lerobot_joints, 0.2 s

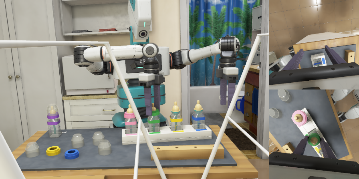R joints 104 19 -94 87 -77 92 -152, 475 -55 993, 0 0 -100, -63 78 0, 51. L joints 110 40 -104 80 105 -92 -68, 535 260 1001, 0 0 -100, 96 -26 0, 90. Torso joints 344. Base. Camera 1483 -352 1285, -96 21 -18, 22 97 -5
{"right_j1.pos": 103.8, "right_j2.pos": 19.2, "right_j3.pos": -93.7, "right_j4.pos": 86.7, "right_j5.pos": -77.1, "right_j6.pos": 91.6, "right_j7.pos": -151.7, "right_grip.pos": 40, "left_j1.pos": 109.7, "left_j2.pos": 40.3, "left_j3.pos": -104.3, "left_j4.pos": 79.7, "left_j5.pos": 104.8, "left_j6.pos": -91.5, "left_j7.pos": -67.6, "left_grip.pos": 70, "t1.pos": 343.6, "forward.pos": 0.0, "left.pos": 0.0, "turn_left.pos": 0.0}

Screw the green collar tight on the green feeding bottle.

{"right_j1.pos": 104.6, "right_j2.pos": 19.1, "right_j3.pos": -95.1, "right_j4.pos": 86.8, "right_j5.pos": -76.3, "right_j6.pos": 90.5, "right_j7.pos": -123.8, "right_grip.pos": 38, "left_j1.pos": 109.7, "left_j2.pos": 40.3, "left_j3.pos": -104.3, "left_j4.pos": 79.6, "left_j5.pos": 104.8, "left_j6.pos": -91.5, "left_j7.pos": -67.7, "left_grip.pos": 70, "t1.pos": 343.5, "forward.pos": 0.0, "left.pos": -0.1, "turn_left.pos": 0.0}
